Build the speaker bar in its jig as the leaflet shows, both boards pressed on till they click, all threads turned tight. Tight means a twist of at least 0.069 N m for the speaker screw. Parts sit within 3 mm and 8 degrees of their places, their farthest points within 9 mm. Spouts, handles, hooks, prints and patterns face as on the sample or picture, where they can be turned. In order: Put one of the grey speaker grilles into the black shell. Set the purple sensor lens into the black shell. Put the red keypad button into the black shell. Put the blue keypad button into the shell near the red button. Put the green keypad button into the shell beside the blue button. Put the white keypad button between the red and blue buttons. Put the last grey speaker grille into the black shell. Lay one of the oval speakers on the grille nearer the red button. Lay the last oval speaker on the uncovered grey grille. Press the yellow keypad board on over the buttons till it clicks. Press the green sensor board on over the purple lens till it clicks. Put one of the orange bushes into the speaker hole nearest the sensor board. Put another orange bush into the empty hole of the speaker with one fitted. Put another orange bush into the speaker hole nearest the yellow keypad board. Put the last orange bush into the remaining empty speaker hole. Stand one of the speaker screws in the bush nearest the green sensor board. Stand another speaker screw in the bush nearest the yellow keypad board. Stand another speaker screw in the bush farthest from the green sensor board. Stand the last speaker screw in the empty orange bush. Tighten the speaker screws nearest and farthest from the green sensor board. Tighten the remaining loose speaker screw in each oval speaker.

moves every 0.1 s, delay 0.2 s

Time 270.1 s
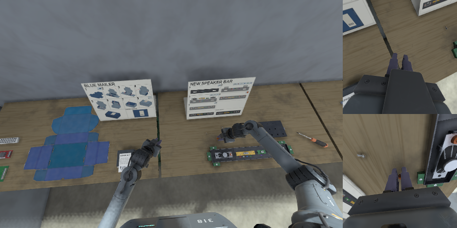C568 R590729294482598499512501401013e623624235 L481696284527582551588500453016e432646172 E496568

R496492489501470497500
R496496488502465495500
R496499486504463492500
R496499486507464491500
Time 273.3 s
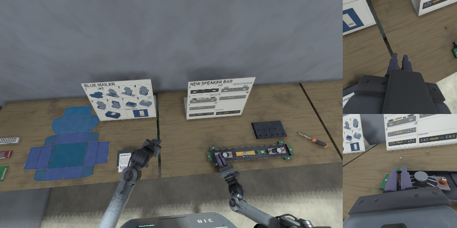C568 R581726265467518593594500533013e608638192 L481696284527582551588500453016e432646172 E496568

R500503500500505500500
hold
hold
hold
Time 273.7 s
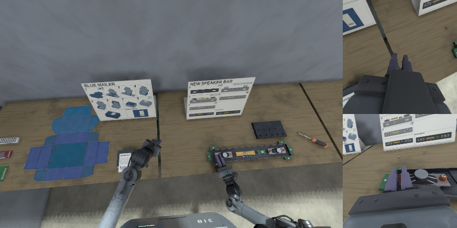C568 R581727265474518595596500527013e605639190 L481696284527582551588500453016e432646172 E496568

R500501500
R500502501
R500502501
R500503500
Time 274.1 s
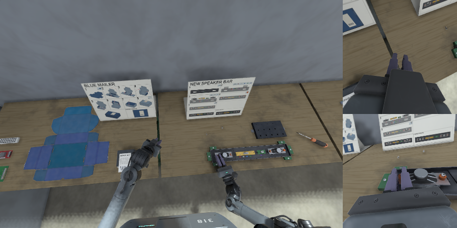C568 R581727265475518595597500526013e604640190 L481696284527582551588500453016e432646172 E496568

hold
hold
hold
hold
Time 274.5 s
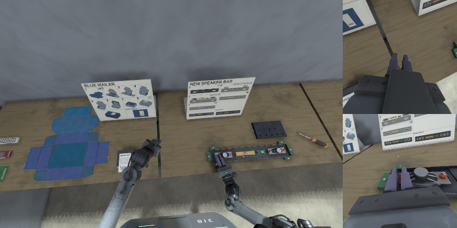C568 R581728265475518595597500526013e603640191 L481696284527582551588500453016e432646172 E496568

R500500500500500500510
R500500500500500500506
hold
hold
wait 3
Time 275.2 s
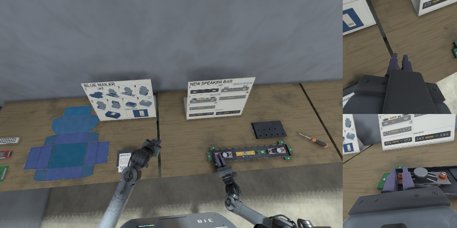C568 R581728265475518595597500526019e603640191 L481696284527582551588500453016e432646172 E496568

hold
R500491501
R501480501
R505473500497501499500
R509472500493501498504
R519482501487504497500
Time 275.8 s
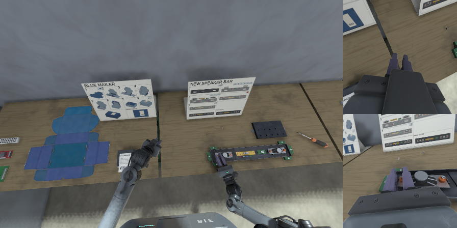C568 R581726266475518595597500526019e608637190 L481696284527582551588500453016e432646172 E496568

R528495502481509497500
R536501503478518498500
R541503503478526499500
R539503503483530500500
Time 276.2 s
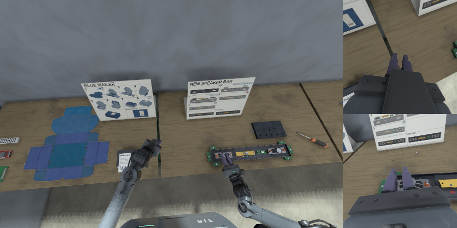C568 R589717266483537591598500518019e627622192 L481696284527582551588500453016e432646172 E496568

R535503502489531501500
R524503501494525501500
R515502500498517500500
R508501500500509500500
